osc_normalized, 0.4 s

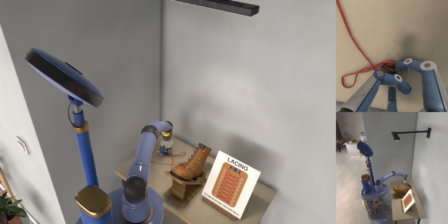R 618 252 799, -1 0 -100, 19 98 -1, 25, tips 0 28 100, 14 8 131, -15 9 132. Base. Camera -517 -618 2174, 65 50 -57, 62 -79 2

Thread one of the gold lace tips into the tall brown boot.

[0.000, 0.000, 0.000, 0.000, 0.000, 0.000, 0.73, 0.000, -0.005, -0.015, -0.022, -0.014, -0.004, 0.023, -0.012, 0.005, 0.000, 0.000, 0.000]
